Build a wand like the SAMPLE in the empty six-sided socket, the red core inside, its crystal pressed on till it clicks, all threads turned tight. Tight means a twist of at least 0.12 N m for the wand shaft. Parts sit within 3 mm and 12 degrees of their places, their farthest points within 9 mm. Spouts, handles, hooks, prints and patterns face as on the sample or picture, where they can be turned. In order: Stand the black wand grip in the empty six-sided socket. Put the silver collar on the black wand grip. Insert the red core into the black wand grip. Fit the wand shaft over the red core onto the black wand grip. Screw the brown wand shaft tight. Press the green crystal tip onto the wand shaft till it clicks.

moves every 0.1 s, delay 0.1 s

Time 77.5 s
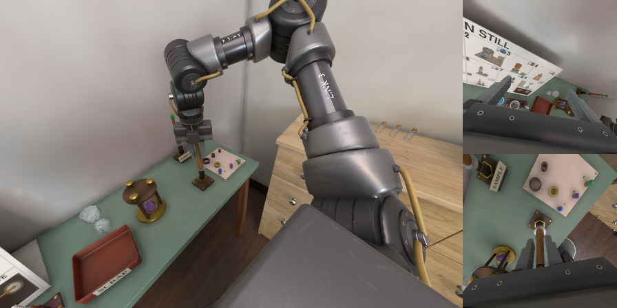C539 R472588355501600500597499523023e532499352 L362543256479578559551457574110e432472233 E458539

R501500500500443500500
R500500500500443500500e500500499
R500500500500442500500
R500500500500443500500
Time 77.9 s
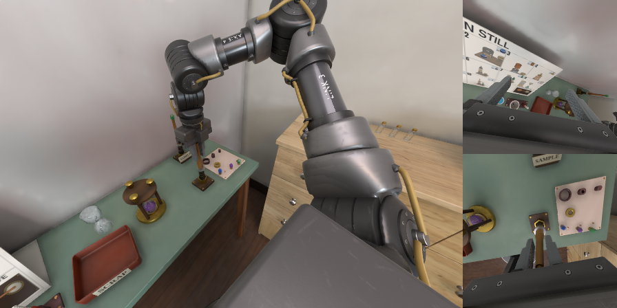C539 R472588355500600500549500587023e532500353 L362543256479578559551457574110e432472233 E458539

R500499500500443500500
R500500499500443500500e501504503
R500500500500443500500
R500500500500443500500
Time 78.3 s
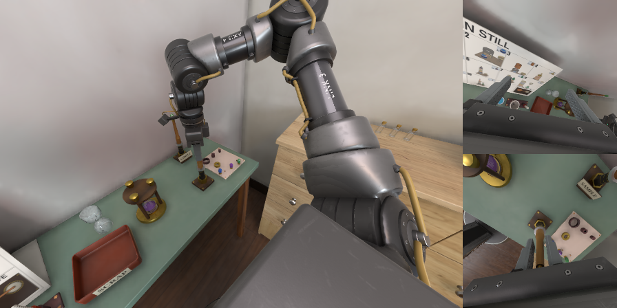C539 R472588355500600500469500595023e532499353 L362543256479577559551457574110e432472233 E458539

R500499500500443500500
R500500499500443500500e501503503
R500500500500443500500
R500501501499446500500
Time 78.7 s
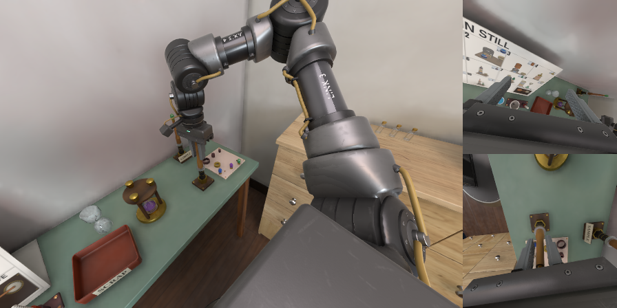C539 R472588355500600500409500542023e533500353 L362543256479577559551457574110e432472233 E458539

R500500500500457500500
R500499499500472500477
R500499499500484500500
R500500500
